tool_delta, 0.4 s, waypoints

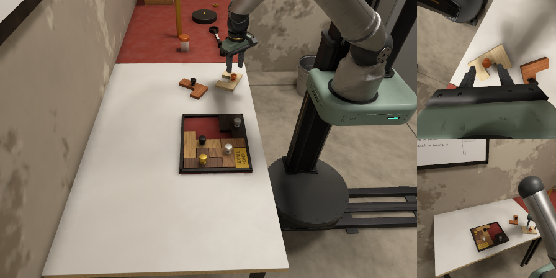R 110 642 1033, 1 100 0, -75 1 -66, 50. Camera 719, 1 71 70, 100 -1 0

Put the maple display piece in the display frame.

R500500543499499500500
